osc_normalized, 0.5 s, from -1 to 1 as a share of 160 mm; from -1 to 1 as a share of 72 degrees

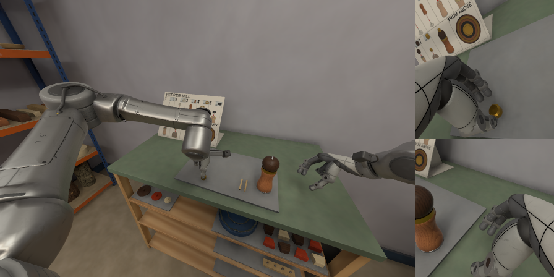R 580 -211 96, -5 45 -89, 99 12 0, 56, tips 13 15 134, 26 87 136, 7 86 135, -11 44 71. L 552 166 55, 0 0 -100, -94 -34 0, 33, tips 15 -26 134, 25 -75 136, 6 -75 136, -11 -43 71. Base. Head 17 30. Camera 142 25 461, 83 25 -50, 28 -96 0

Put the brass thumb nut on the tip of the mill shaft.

[0.002, 0.067, -0.007, 0.055, 0.010, 0.007, -0.08, 0.000, 0.000, 0.000, 0.000, 0.000, 0.000, 0.000, 0.000, 0.000, 0.000, 0.000, 0.000, -0.006, 0.004, -0.093, -0.002, 0.007, 0.000, 0.36, 0.000, 0.000, 0.000, 0.000, 0.000, 0.000, 0.000, 0.000, 0.000, 0.000, 0.000, 0.000, 0.000, 0.000, 0.000, 0.000, 0.000]
